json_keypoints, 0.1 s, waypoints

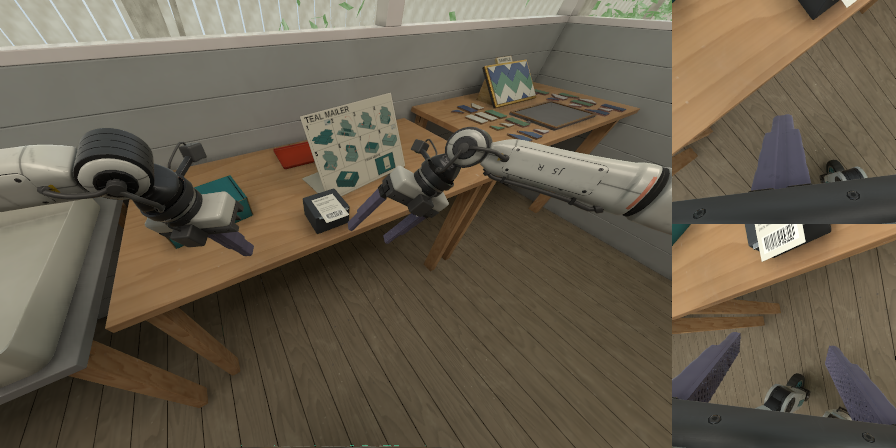R 515 -86 947, 4 53 -85, 8 -85 -52, 100. L 443 190 970, 27 -21 -94, -6 -98 20, 0. Base. Head 0 46. Camera 151 0 1347, 70 0 -72, 0 -100 0
{"right": {"points": [509.6, -149.2, 1048.7, 509.9, -35.2, 978.2, 520.0, -136.5, 915.6]}, "left": {"points": [410.9, 214.8, 1082.2, 442.6, 179.7, 971.5, 443.9, 199.3, 967.5]}, "base": [0.0, 0.0, 0.000], "head": [-0.001, 0.801]}

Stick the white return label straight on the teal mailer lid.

{"right": {"points": [512.3, -141.5, 1035.2, 536.0, -41.9, 961.1, 526.9, -106.0, 914.8]}, "left": {"points": [410.6, 215.2, 1082.3, 442.6, 179.3, 971.8, 443.9, 198.9, 967.7]}, "base": [-0.5, 0.1, -0.001], "head": [-0.003, 0.802]}
